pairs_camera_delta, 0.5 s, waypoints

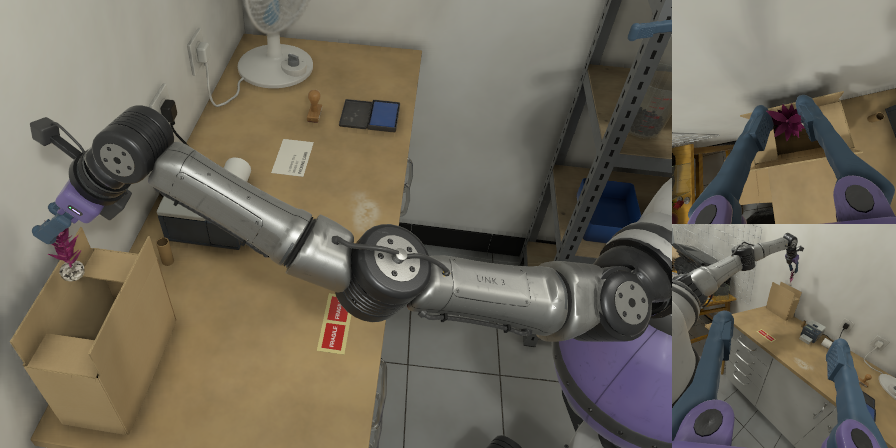R 533 -287 1021, -91 35 -24, -42 -69 59, 100. L -373 -5 826, -70 41 59, 16 -71 68, 28. Camera 965, 1 -69 -72

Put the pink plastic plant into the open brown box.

R: position x=+0 y=+0 z=+0 | L: position x=-31 y=+100 z=+111 rotation rx=-0.5 ry=+3.6 rz=-3.6 grip=-3
